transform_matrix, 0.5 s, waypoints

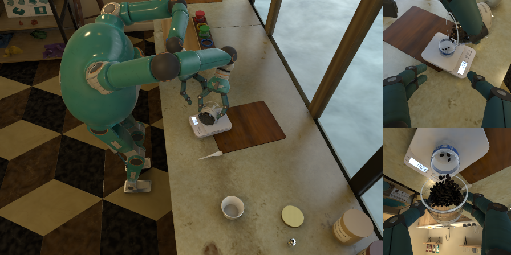R 451 -347 123, -31 -50 -81, 87 -50 -2, 62, tips 0 -43 145, 12 37 146, -12 36 146. L 411 -234 108, 38 -50 -78, -80 -60 0, 78, tips 0 48 146, 12 -46 147, -12 -47 146. Base. Camera 283 -1107 983, 7 62 -78, 99 -10 1
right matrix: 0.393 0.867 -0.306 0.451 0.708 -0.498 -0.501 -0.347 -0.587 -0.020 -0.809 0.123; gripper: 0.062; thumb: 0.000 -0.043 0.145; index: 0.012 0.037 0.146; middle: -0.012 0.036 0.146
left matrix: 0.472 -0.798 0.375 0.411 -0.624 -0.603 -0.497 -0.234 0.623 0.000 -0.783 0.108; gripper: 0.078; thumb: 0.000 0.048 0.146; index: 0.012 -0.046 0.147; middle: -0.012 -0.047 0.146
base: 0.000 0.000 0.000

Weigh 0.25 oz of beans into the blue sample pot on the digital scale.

right matrix: 0.332 0.865 -0.376 0.456 0.605 -0.501 -0.619 -0.340 -0.724 -0.022 -0.689 0.128; gripper: 0.048; thumb: 0.000 -0.004 0.133; index: 0.012 0.004 0.137; middle: -0.012 0.004 0.137
left thumb: 0.000 0.049 0.146; index: 0.012 -0.047 0.147; middle: -0.012 -0.046 0.147
